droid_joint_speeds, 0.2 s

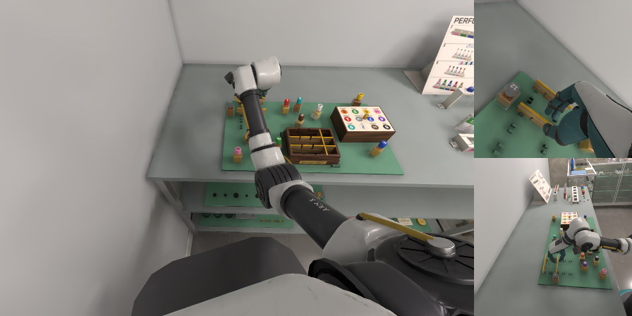R joints 43 0 76 -9 -81 13, 646 -254 72, -1 0 -100, 97 -24 -1, 12, tips 15 33 125, 24 60 126, 6 60 125, -10 40 66, -21 39 60. Torso joints 349. Base. Camera 81 -23 579, 55 -16 -82, -28 -96 1

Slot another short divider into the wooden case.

[0.02, -0.06, -0.08, -0.16, 0.03, 0.15, 0.87, 0.000, 0.000, 0.000, 0.000, 0.000, 0.000, 0.000, 0.000, 0.000, 0.000, 0.000, 0.000, 0.000, 0.000, 0.000, 0.000, 0.000, 0.000, 0.00]
